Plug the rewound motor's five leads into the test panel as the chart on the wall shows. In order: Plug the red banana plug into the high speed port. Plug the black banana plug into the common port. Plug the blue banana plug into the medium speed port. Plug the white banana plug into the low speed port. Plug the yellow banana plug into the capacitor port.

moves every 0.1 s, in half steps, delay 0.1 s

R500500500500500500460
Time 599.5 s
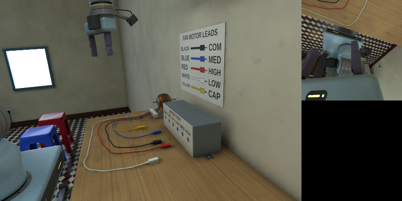C515 R465507392503600500573498431072e393440356

R512516508504506493460
R531542518510514485460
R546560525514518478460
R551566528516520475500
R548566529516522475500
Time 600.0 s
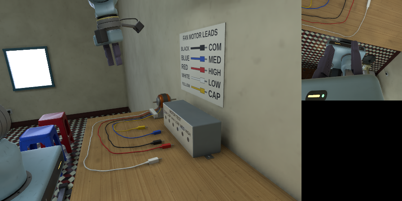C515 R473516396515599507565495424030e395440357

R549564527516520475500
R538548522513516480500
R520526513508508488500
R508512505503504492500
R508508503503502495500
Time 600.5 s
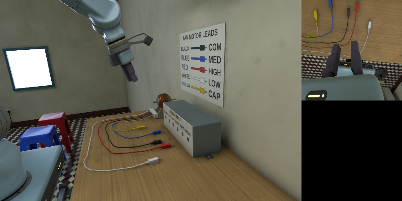C515 R482528401532594513553494415023e404441359

R507508504502502497500
R507510504502502497500e502502511
R507512504502504497500e501502517
R506512506e500502519
R507510504502504497500e499500521
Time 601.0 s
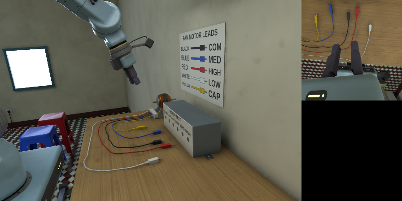C515 R484531402535592514550494414023e405441361

R508506503503504495500e497500519
R508506503e497500515
R508508503502502497500e501502513
R508508503502502497500e502502511
R505508503502504497500e502502511
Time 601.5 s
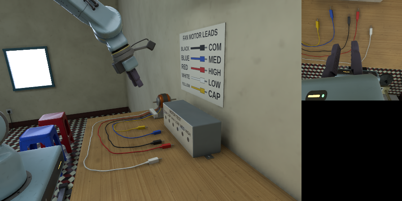C515 R486533403539591515548495412023e405441366

R508512505502504494500e502504516
R522530514506510487500e513508539
R538550522512516482500e528516563
R549562527515520476500e543524570
R550562525516520475500
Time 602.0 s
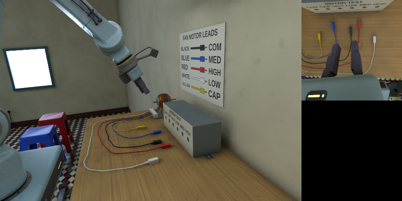C515 R492541407550585517539496408023e408443375

R545558522515520476500
R539550518513516480500
R524532511509510487500
hold
hold
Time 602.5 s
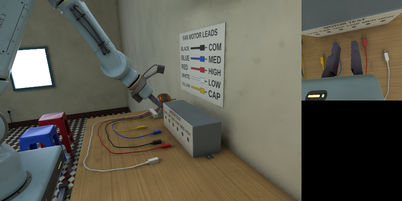C515 R502553411566573517525500403023e422450385

hold
R495526485
R492552471499500502500
R494566461499502502500
R491566463501502503500
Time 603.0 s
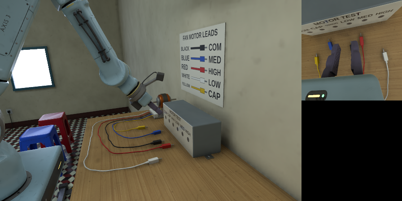C515 R501560407565574517525500403023e428452382

R491562463501500503500
R492552469499500502500e565528459
R495532482499500502500e542520472
R498512492e516508489
hold
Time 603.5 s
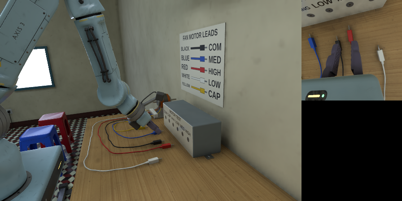C515 R499573400564575516524500403023e445458372

hold
R516524505e532522495
R530546510e564546486
R532556509e570554483
R523550508e561552482
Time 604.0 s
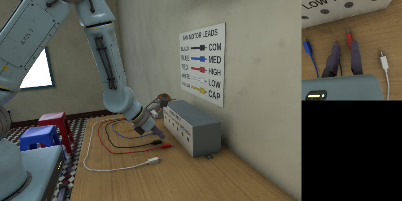C515 R503580401564575516524500403023e452463371

R516542505e551546480
R508532503500500500477e539536480
R501518503e525522483
R500506504e512512489
hold
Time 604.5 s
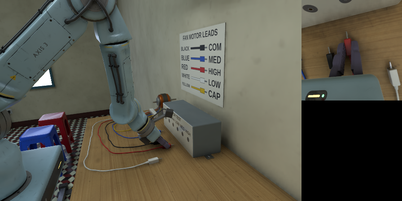C515 R505588402564575516524499403013e465474366

hold
hold
R500482496e492488483
R503464492e480476468
R507460481e475472465
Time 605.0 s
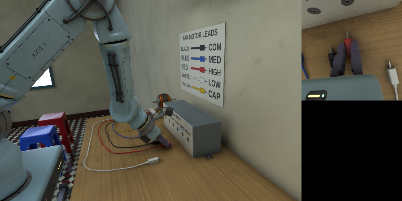C515 R506586402564575516524499403012e465473364

R513468468e478474464
R523474453e482478458
R528478446503498499500e484484454
R530484457e491490463
R528492471500500500500e499498476
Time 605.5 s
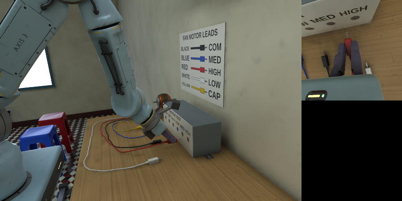C515 R511578391564575517525500403012e459467353

R519498486
hold
hold
hold
hold
R503500502
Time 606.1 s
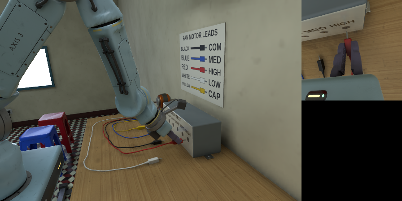C515 R514577388564575516525500403012e459467350

R506502502
R509502501
R511500502
R511500502
R511500502
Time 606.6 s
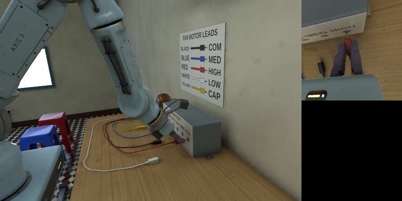C515 R516578389564575516525500403012e459467350

R512500503
R514500504
R516502505
R514502504
R518502505
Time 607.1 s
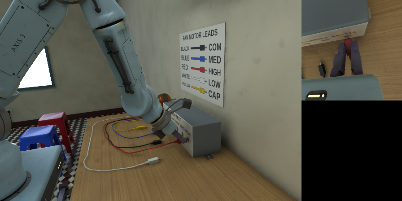C515 R518578389564575516525500403012e460468351

R520502506
R512502503
R503502502
R499502502
R497500501
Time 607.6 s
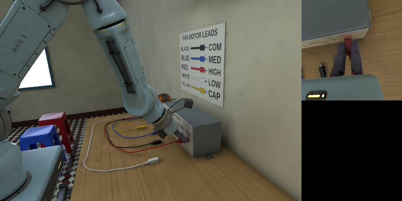C515 R519578390564575516525500403012e460468351

hold
hold
R497500501500500500511
hold
hold
R499500502
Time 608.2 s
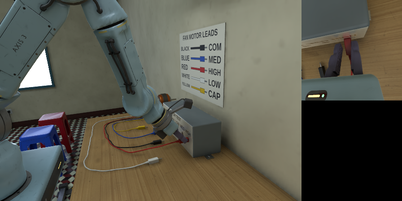C515 R519578389564575516524500403023e460468351

hold
hold
R492482497
R483466494
R474464500
R466476512
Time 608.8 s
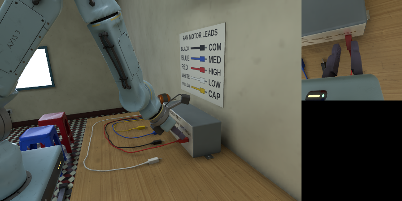C515 R516573389564575516525500403023e457465351

R449490534500498500500
R431500551
R423506560499498502500
R426508559499498502500
R437512550
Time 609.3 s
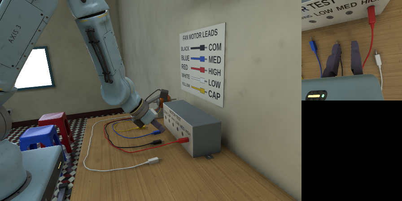C515 R500572400564575517526500404023e451460358

R452514538500498500500
R473510520
R491504506
R499500502
hold
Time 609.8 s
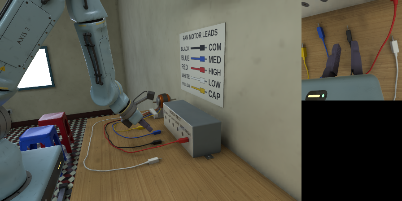C515 R491574407564575518527500404023e451461366

R502504501
R516524505
R528544511
R528554511
R521550509500498500500
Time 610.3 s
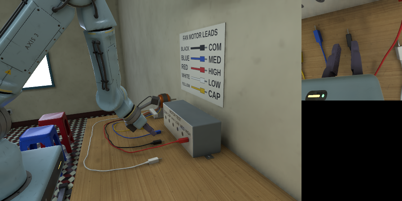C515 R495580409563575518527500404023e456466367

R513542506e543544497
R508532503500500500477e538538486
R503518502e524524489
R500506504
hold
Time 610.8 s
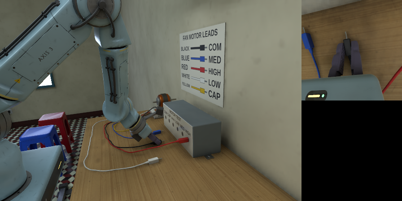C515 R498589410563575518528500404013e466476367

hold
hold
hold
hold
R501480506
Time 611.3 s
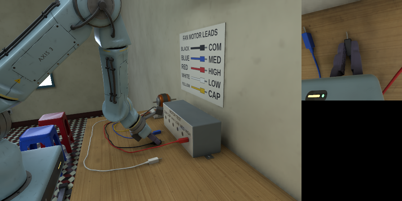C515 R498589410563575518528500404012e467476367

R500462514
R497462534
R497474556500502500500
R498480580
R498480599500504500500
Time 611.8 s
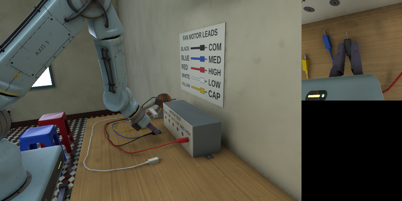C515 R497581420563575518527500404013e461471371

R499484597
R502486589500502500500
R509492568
R515496547e505516522
R511498524
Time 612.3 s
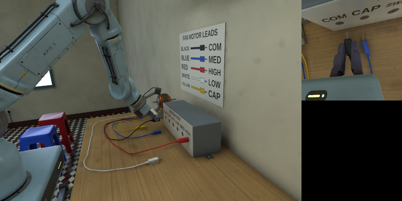C515 R499578442564575516525500403012e455472388

hold
R502500501
hold
hold
R503500499
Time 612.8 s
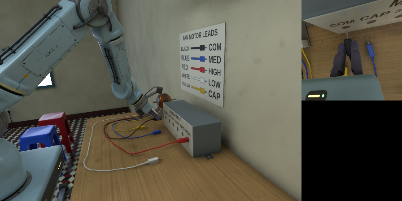C515 R500578444564575516525500403012e456474389

R506500502
R511500502
R511500502
R509500501
R508500503
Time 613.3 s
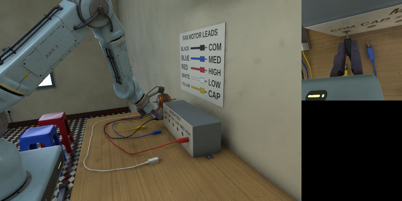C515 R502578444564575516525500403012e457474389

R508500503
R511500502
R512500503
R514500504
R514500504
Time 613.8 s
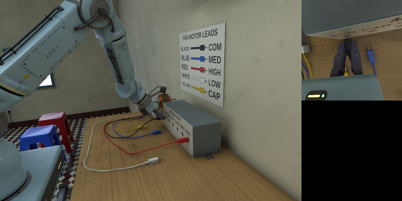C515 R504578445563576516525500403012e458475389

R516500505
R518500505
R520500506
R509500504
R504500500
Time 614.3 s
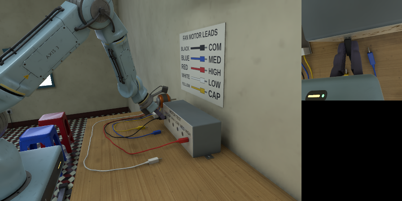C515 R505578445563576516525500403012e458475389

R500500500
hold
hold
hold
R500500500500500500511
hold
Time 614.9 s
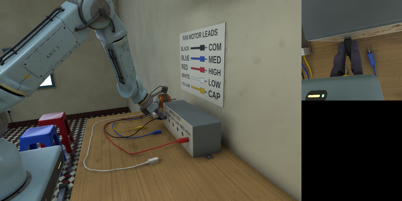C515 R505578445564575516525500403012e458475389

hold
hold
hold
hold
R492482497
R485466490
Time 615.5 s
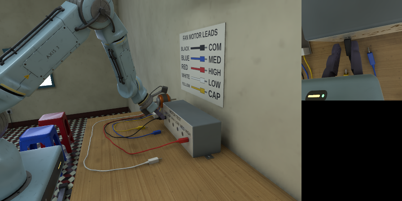C515 R505577445564575516525500403023e458475389

R477466480501498498500
R475478472500494500500
R468492458500490500500
R460506443501486498500
R462514440501486498500
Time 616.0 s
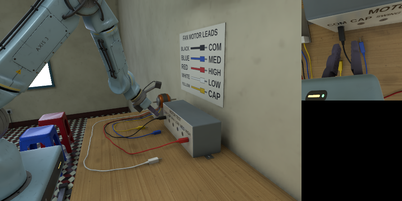C515 R498571437563575520530500405023e452467383

R469514452500488500500
R483508475500494500500
R494504491
R499502497500500500500
hold
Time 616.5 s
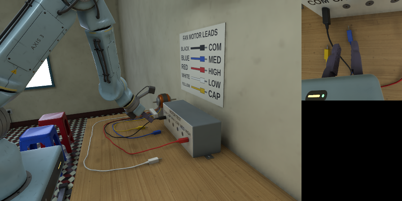C515 R492574429562574525537500407023e453465376

hold
R516524508e527526503
R529546514e548548510
R529556514
R518550512
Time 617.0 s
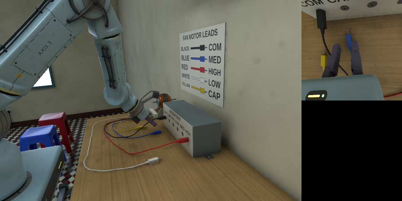C515 R496580431562574525537500407023e459471376

R513542509
R509532504500500500477
R501516503
R500508504
hold
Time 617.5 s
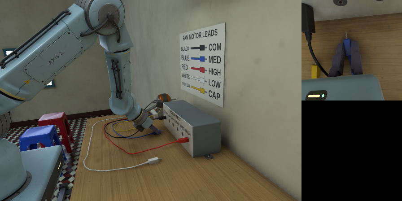C515 R499589432562574525537500407013e466480379

R499500502
hold
hold
hold
hold
R502480494
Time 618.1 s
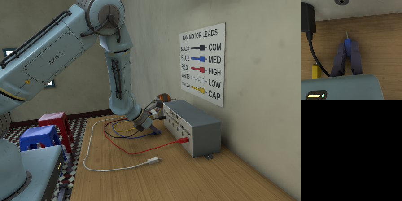C515 R498589433562574525537500407012e466480380

R504462486
R511462464500504500500
R518476443500508500500
R524482418500512500500
R528482401500514500500
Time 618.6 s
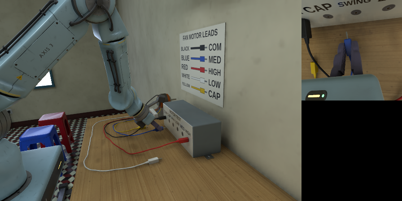C515 R501581423563574523533500406012e462473373

R531484401500512500500
R531486411500510500500
R534492436500506500500
R535496461
R522500481
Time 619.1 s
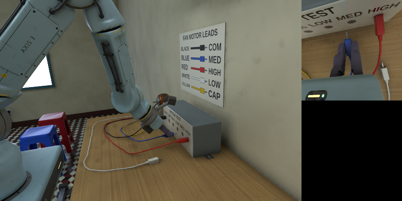C515 R510578401565574517525501403012e460468358

R507500493
hold
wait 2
R502500504
R505500503
R508500503
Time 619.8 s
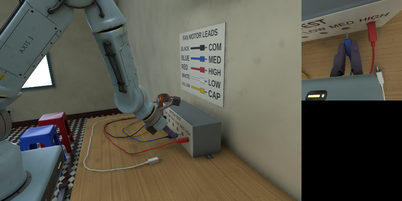C515 R512578400565574517525500403012e461469356

R511500502
R511500505
R509500504
R511500505
R514500504
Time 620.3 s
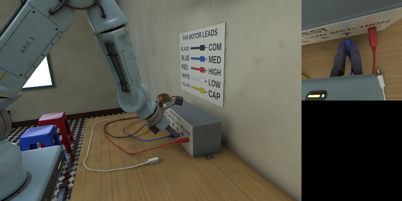C515 R514578400565575517525500403012e461469356

R516500505
R516500505
R517500506
R520502506499500497500
R509500504
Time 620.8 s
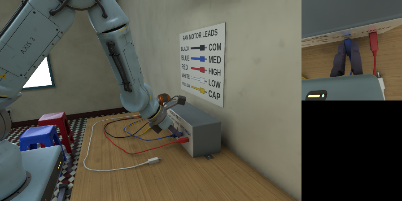C515 R516578401564575517525500403012e461469357

R503500502
R499500502
hold
hold
hold
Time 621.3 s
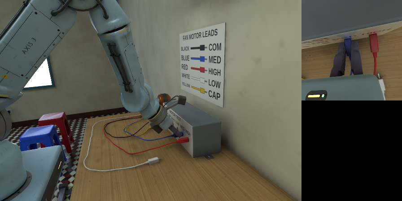C515 R516578401565574516525500403012e462470357

R499500502500500500511
hold
hold
hold
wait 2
R491482496
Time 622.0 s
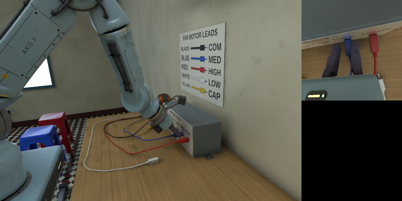C515 R516578401565574516524500403023e462470358

R482466491
R474464481
R468476472499498502500
R452490457500494504500
R435498442498492506500
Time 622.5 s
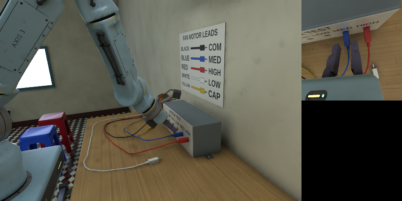C515 R511572397564575516525500403023e454463355

R430506431496490509500
R432510435496490509500
R441512443497490508500
R453514455498492506500
R475510477
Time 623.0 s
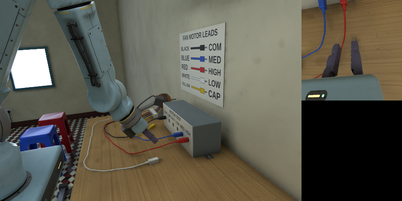C515 R494573381558579520534499406023e447458341

hold
hold
hold
R507524504502500497500
R516548508504500493500
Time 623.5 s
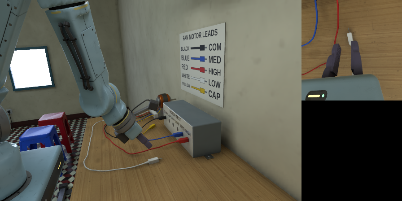C515 R491574378556580521535500406023e447458338

R519558507503500492500
R511548505502498494500
R507540504e546552480
R506530502501500498477e534542481
R501516503e518524490
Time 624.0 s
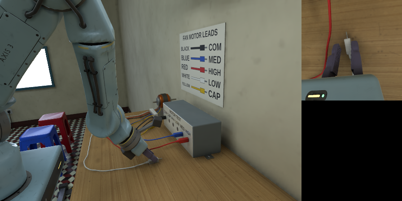C515 R494587380560577523536500407023e463473333

R500506504
hold
hold
hold
hold
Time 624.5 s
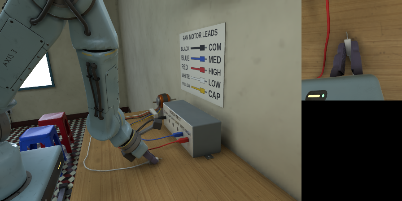C515 R494589380560576523536500407012e465477332

hold
R499468502
R499438502
R499426502500502500500
R502436504500504500500
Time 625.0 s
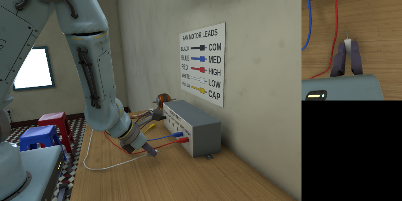C515 R494580380560576523536500407012e459470333

R508454517500506500500
R514472533500506500500
R528490561500506500500
R536498580500508500500
R539502592500508500500
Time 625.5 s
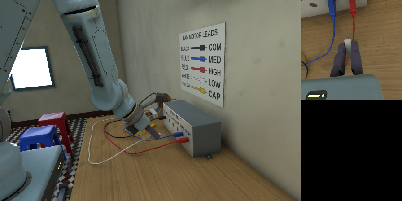C515 R498571390561576520530500405012e450460343

R536502588500508500500
R530508572500506500500
R521516552500504500500
R520526532
R519530519
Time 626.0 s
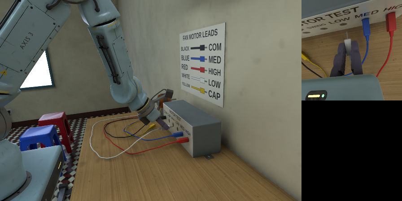C515 R507574409562577516525500403012e456465361

R511520509
hold
hold
hold
hold
R504500500
